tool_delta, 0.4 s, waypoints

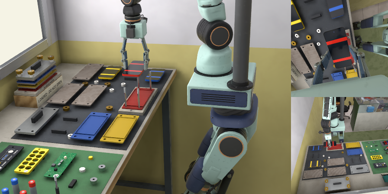R -71 633 1729, 0 100 1, 97 0 -26, 72. Base. Camera 776, -2 41 91, 100 5 0

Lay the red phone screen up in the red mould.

R446522508500499500492 B500500500
